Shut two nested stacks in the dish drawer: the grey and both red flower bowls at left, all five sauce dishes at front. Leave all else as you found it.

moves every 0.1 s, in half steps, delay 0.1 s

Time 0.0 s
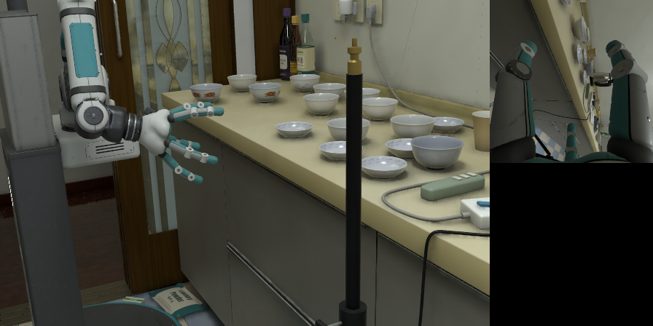C517 R477587584592529526536463414158t500410647i585472647m553573647r447573647l415472647e404483619

hold
E510498
E536494
E569489
E599484
E613482
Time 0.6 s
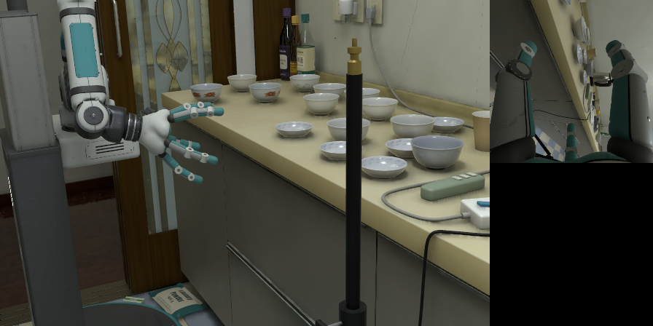C517 R477587584592529526536463414158t500410647i585472647m553573647r447573647l415472647e404483619

E608483
E583487
hold
hold
hold
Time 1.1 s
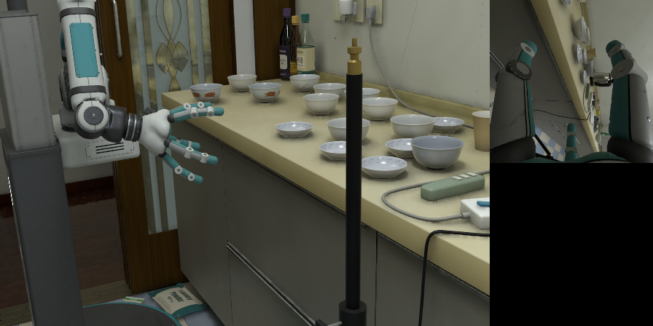C517 R477587584592529526536463414158t500410647i585472647m553573647r447573647l415472647e404483619

hold
hold
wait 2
R508498518502496505500t500503500i497501500m498498500r502498500l503501500
R519496539507490509500t500506500i494502500m496495500r504495500l506502500
R528492562510482514500t500509500i492503500m495493500r505493500l508503500
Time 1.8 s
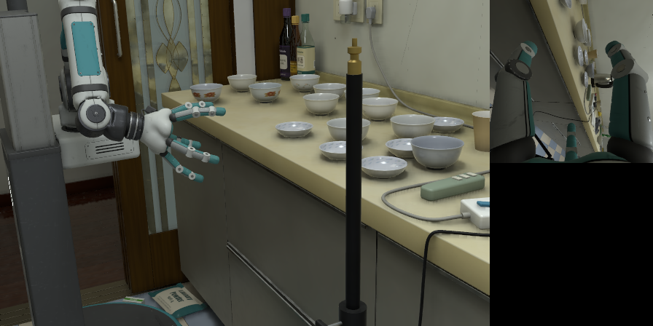C517 R478587586591531528538465414158t500412647i583473647m552571647r448571647l417473647e404482620

R534490575512478519500t500510500i491503500m494492500r506492500l509503500
R534492584510478523500t500509500i490503500m494492500r506492500l510503500
R532494589509478527500t500507500i490503500m494491500r506491500l510503500
R529494592508478529500t500505500i490503500m494491500r506491500l510503500
R525494593508478529500t500505500i490503500m494491500r506491500l510503500
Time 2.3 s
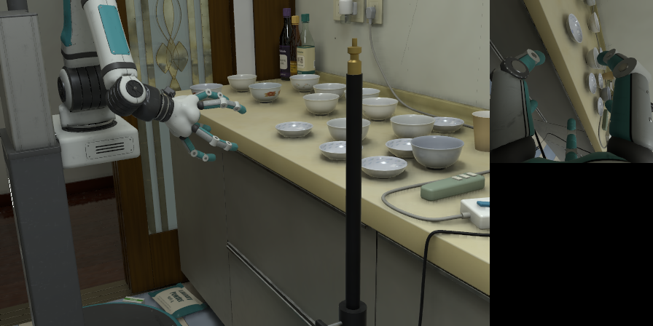C517 R486586608576545548560484421130t500426647i569478647m542558647r458558647l431478647e406479632

R520498593506480530500t500506500i490503500m494491500r506491500l510503500
R516500592501482530500t500507500i490504500m494491500r506491500l510504500
R511500594499482532500t500508500i489504500m493491500r507491500l511504500
R509500595496484533500t500509500i489504500m493491500r507491500l511504500
R506500596492488533500t500509500i489503500m493491500r507491500l511503500
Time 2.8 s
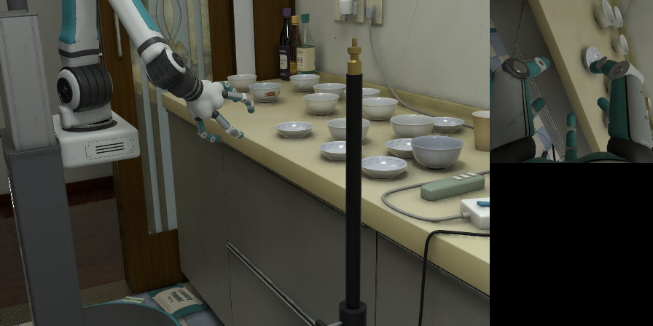C517 R490586634550562560574505433101t500436647i553483647m533545647r467545647l447483647e403477644

R505500598488490532500t500509500i489503500m493491500r507491500l511503500
R503500604484492530500t500508500i489503500m493490500r507490500l511503500
R502500608481496527500t500509500i489504500m493490500r507490500l511504500
R502498608479498522500t500510500i489504500m493490500r507490500l511504500
R504494608479500516500t500511500i489504500m493490500r507490500l511504500
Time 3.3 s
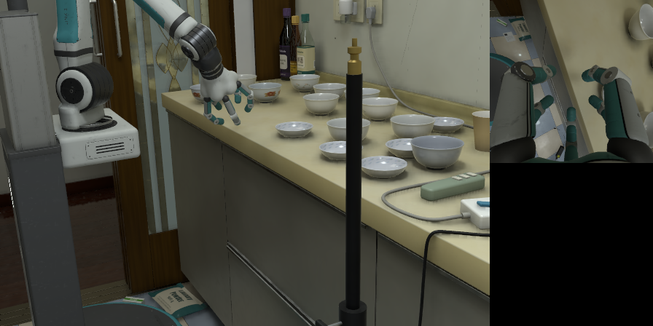C517 R491587662526582551575516436069t500450647i537488647m523531647r477531647l463488647e396476651

R504492608482504508500t500511499i494502499m496495499r504495499l506502499
R501490610484506502500t500511499i495502499m497496499r503496499l505502499
R499488609488506498500t500511500
R498486606491504495500t500502500i495501499m497496499r503496499l505501499
R494486605497504492500t500508497i484505494m491487494r509487494l516505494
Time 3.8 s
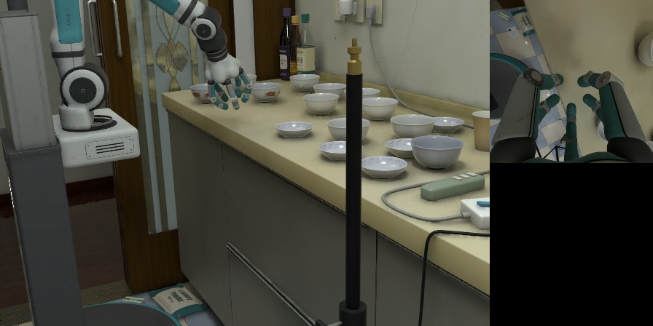C517 R491585692524590536572508431044t500467647i528491646m517523646r483523646l472491646e391476651

R490486605501504492500t500502500i500500501m500500501r500500501l500500501
R485486606505504491500t500502500i499500500m500499500r500499500l501500500
R482484604508502490500t500508498i494502497m496495497r504495497l506502497
R474484601510502491500t500501500i504499501m503504501r497504501l496499501
R469486599511500494500t500500501
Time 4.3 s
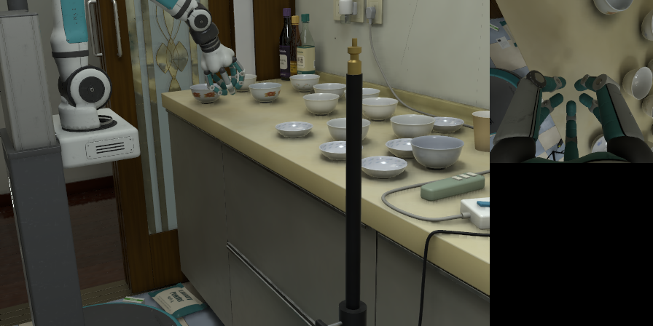C517 R488581721533587537571503429028t500474645i519494644m512516644r488516644l481494644e392476650

R465488598515500495500
R461488596515498495500
R454486592516498498500
R449488590515498499500
R445490588517496500500
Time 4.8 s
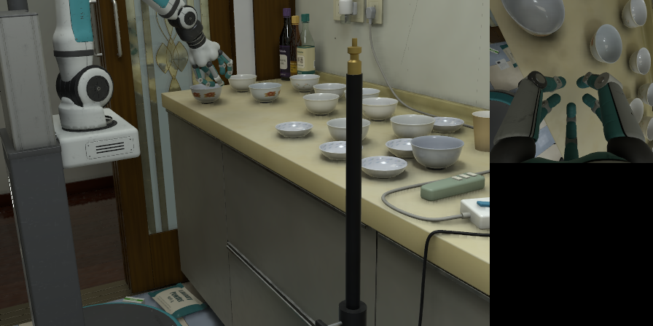C517 R477577748536580547572508431041t500472646i526492646m517523646r483523646l474492646e395476652

R441490587517494500500
R438490579516494502500
R439492571516494504500
R448492557514496503500
R463494541509496504500
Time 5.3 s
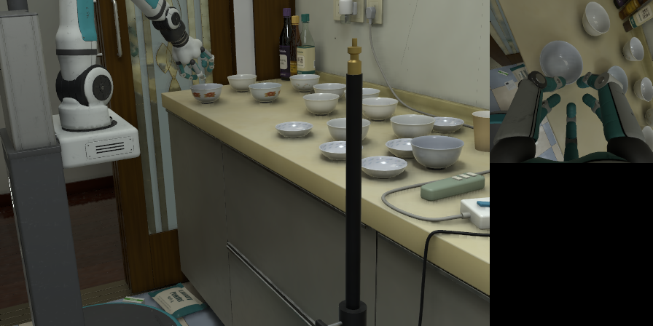C517 R461575770533573559575518436041t500472646i526492646m517523646r483523646l474492646e398476656

R478496524506498502500
R490498509504500501500
hold
hold
hold
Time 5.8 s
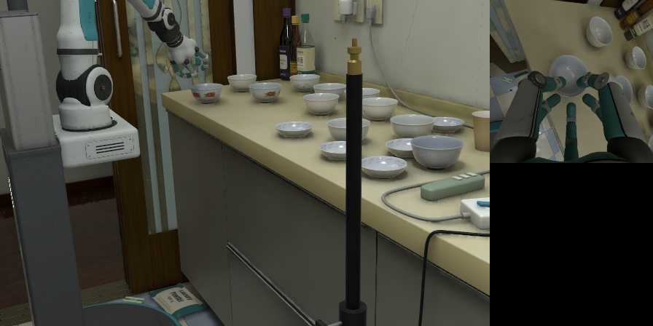C517 R457575775532571562575522437041t500472646i526492646m517523646r483523646l474492646e398476658

hold
hold
R501498496
R500496494
hold
hold
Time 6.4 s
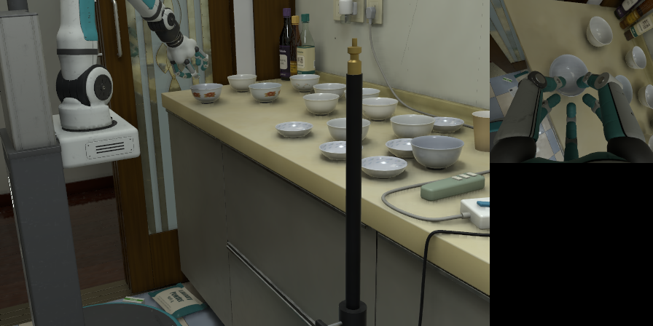C517 R457574775532571562575522437041t500472646i526492646m517523646r483523646l474492646e398476658

hold
R504520501
R506542502
R507554505
R507554505
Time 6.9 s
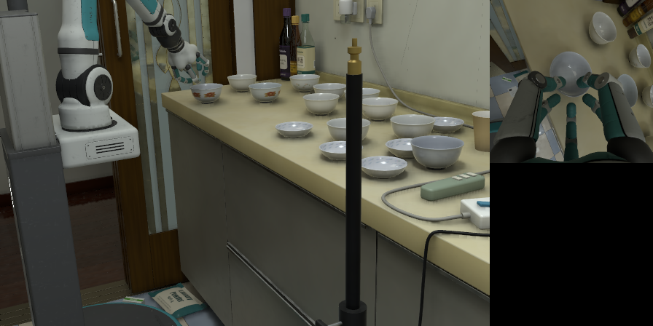C517 R458580776532571562575522437041t500472646i526492646m517523646r483523646l474492646e400477661

R505546504
R505534504
R504524506
R504520506t500502500i499500500m499499500r501499500l501500500
R503512503t500505500i496501500m497497500r503497500l504501500
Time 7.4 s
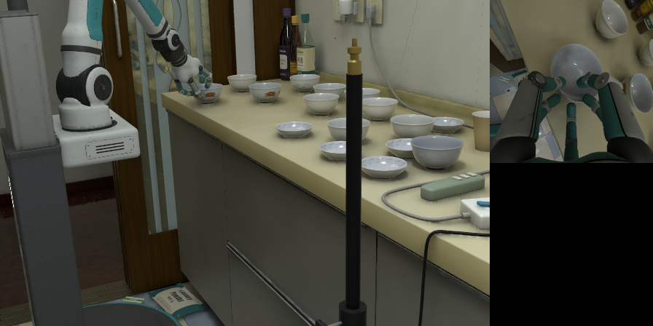C517 R459591778532572562575521437041t500472646i526492646m517523646r483523646l474492646e404479670

R501504498
R500502496t500505500i496501500m497497500r503496500l504501500
R500502496t500505500i496501500m497496500r502496500l504501500
R500502496t500505500i496501500r502496500l504501500
R500502496t500505500i496502500m497496500r503496500l504502500
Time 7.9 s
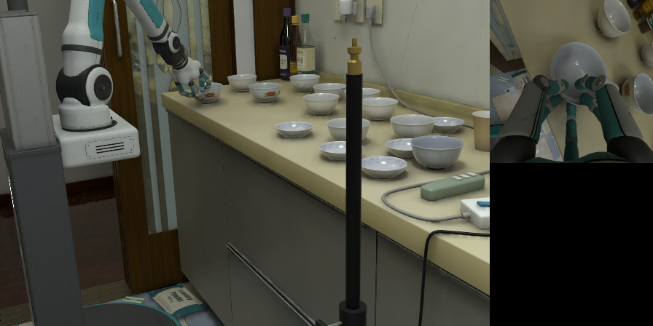C517 R459593778532571562575522437029t500479647i521493646m514518647r487518647l478493646e405479672

Rt500505500i496502500m497496500r500501500l499500500
R500502496t500505500i496502500m496496500r500501500l499500500
Rt500505500i495501500m496496500
R501502498t500505500i495501500m496496500
R501500498t500505500i495501500m496496500
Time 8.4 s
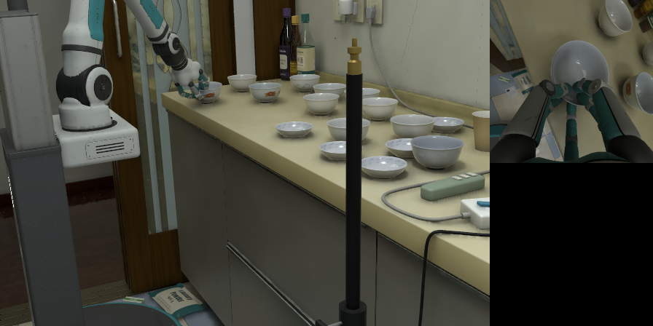C517 R459594778532571562575522437019t500486647i515495647m510513647r487518647l479493647e405479672

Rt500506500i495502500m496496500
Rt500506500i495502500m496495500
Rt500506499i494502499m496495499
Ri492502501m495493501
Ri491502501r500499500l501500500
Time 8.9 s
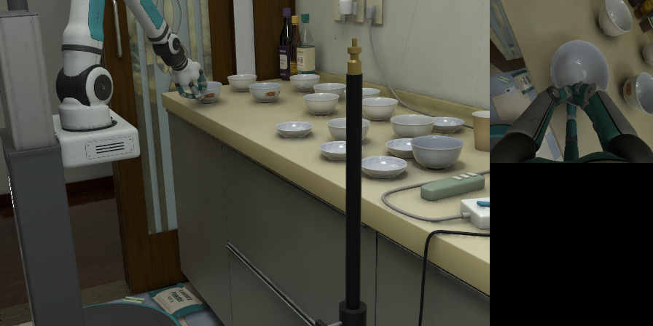C517 R459594778532571562575522437012t500492648i512497648m506509648r487518647l478493647e405479672

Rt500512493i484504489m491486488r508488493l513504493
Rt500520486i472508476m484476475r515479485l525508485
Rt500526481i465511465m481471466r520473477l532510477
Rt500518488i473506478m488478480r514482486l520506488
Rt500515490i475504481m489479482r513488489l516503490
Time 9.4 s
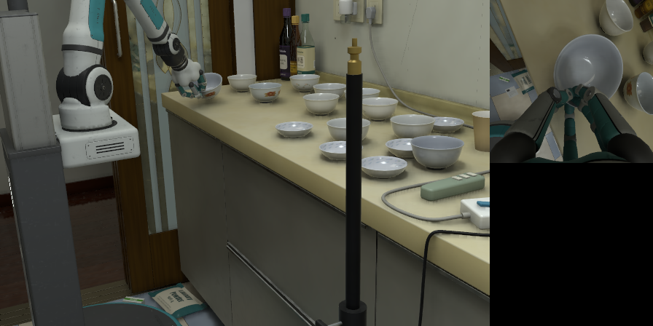C517 R459594778532572562575522437001t500497645i509501647m501507646r488509643l486498643e405479672

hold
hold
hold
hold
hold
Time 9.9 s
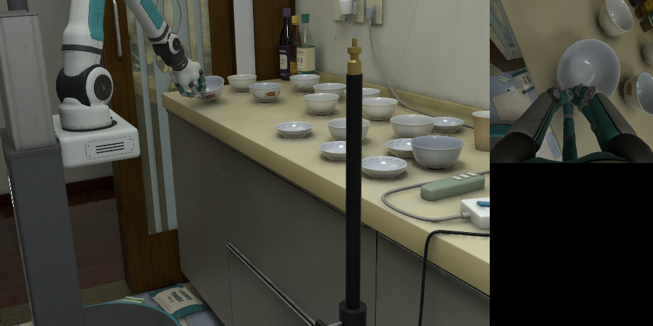C517 R459594778532572562575522437002t500497645i510501647m501507646r487509643l486496643e405479672

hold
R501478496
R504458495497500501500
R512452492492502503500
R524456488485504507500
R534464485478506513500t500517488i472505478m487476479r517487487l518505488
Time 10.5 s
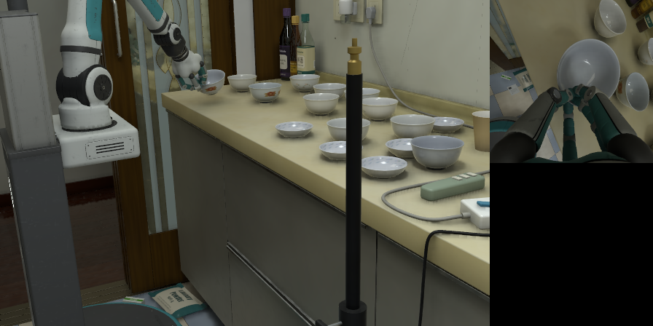C517 R460587777531575559574520435002t500497645i510501647m501507646r487509643l486496643e404478668

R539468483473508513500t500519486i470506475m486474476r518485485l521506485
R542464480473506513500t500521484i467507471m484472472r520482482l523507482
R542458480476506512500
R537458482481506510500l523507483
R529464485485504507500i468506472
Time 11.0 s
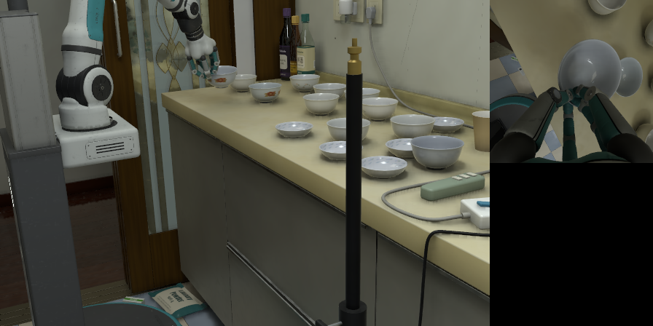C517 R471577772523590538568513427001t500498644i509502647m500508646r486508643l487496643e406479669

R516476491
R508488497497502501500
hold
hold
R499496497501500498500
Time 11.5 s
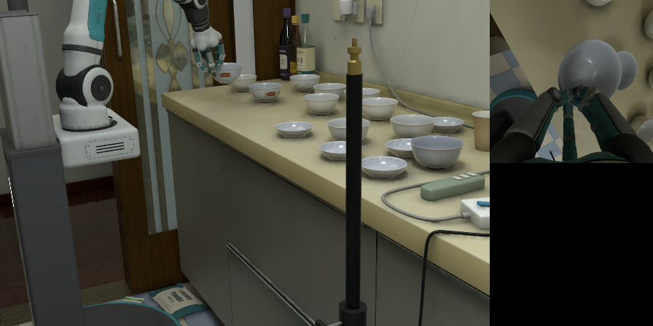C517 R474574771521592532566511425001t500498644i509502647m500508646r486508643l487496643e408479671

hold
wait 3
R497498497
hold
hold
hold
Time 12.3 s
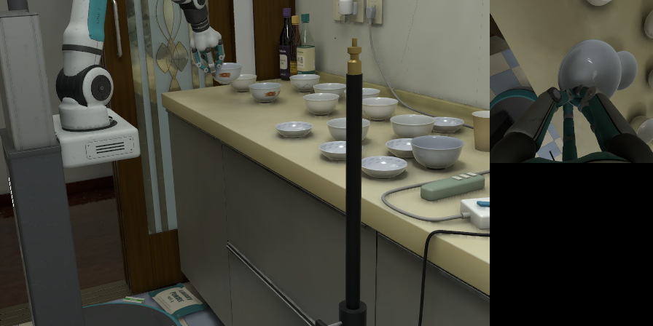C517 R474574771522592532566510425001t500498644i509502647m500508646r486508643l487496643e408479671

R522498500498500499500
R545500500496502500500
R571502504496502500500
R588502506494502500500
R599504504491504501500
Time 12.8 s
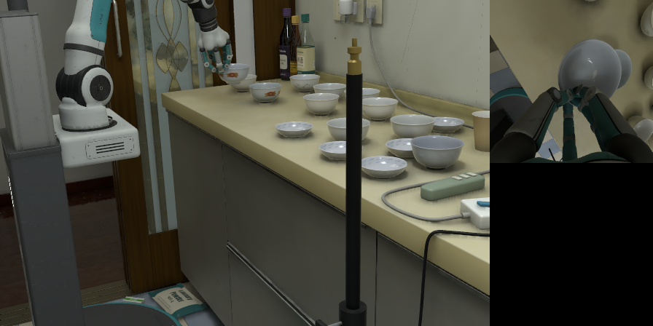C517 R483574771522593529565509425001t500498644i509502647m500508646r486508643l487496643e413481675

R599506504493504502500
R580516503496502500500
R553528501496500499500
R524536498
R507540498
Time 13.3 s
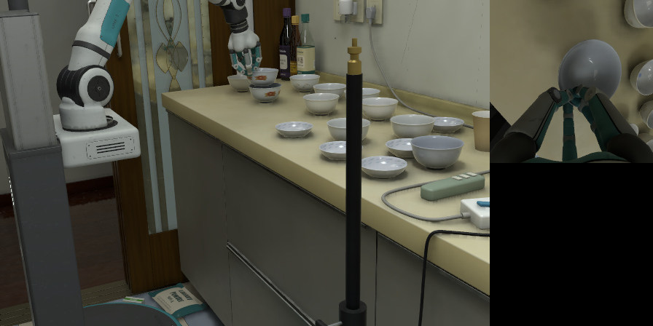C517 R506579773520595523564505423001t500498644i509502647m500508646r486508643l487496643e427490686

R499536497
R499526497
R499510497
hold
hold
